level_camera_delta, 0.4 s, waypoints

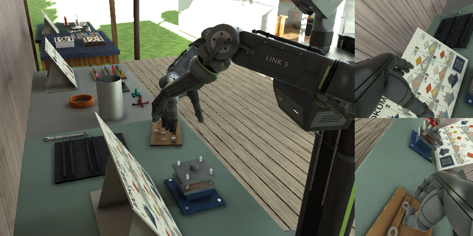R -14 579 1107, 1 100 0, 3 0 -100, 11, tips 14 22 91, 15 57 91, 5 37 62, -8 34 56, -18 33 50. L 4 306 663, 0 100 0, 98 0 -20, 81, tips 13 10 103, 18 -89 104, 3 -90 105, -11 -90 102, -24 -88 86. Base. Camera 619, 0 42 91, 100 0 0

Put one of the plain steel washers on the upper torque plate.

R501526499501501501500t500499500i499500500m499500500r500500500l500500500 L500500500 B500500500
